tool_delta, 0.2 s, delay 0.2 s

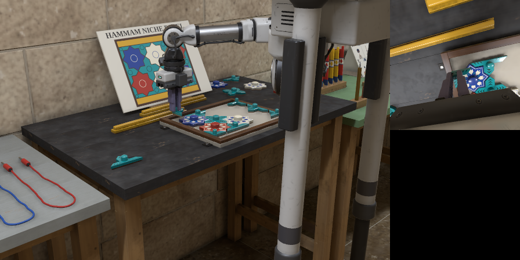R -71 438 1424, -1 100 0, 75 1 66, 11. Base. Camera 504, -1 34 94, 100 2 0

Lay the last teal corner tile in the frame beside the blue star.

R501500524500500500498
